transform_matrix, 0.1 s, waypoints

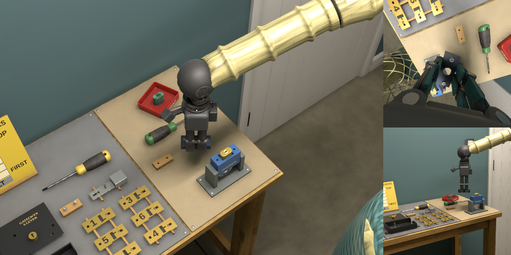R 565 279 148, 1 0 -100, 95 -31 1, 32. Camera -180 530 1262, 57 -18 -80, -31 -95 0
matrix: 0.310 0.951 0.008 0.565 0.951 -0.310 0.000 0.279 0.003 0.007 -1.000 0.148; gripper: 0.032

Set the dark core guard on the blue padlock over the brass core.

matrix: -0.078 0.997 0.000 0.533 0.997 0.078 -0.006 0.228 -0.006 0.000 -1.000 0.168; gripper: 0.017
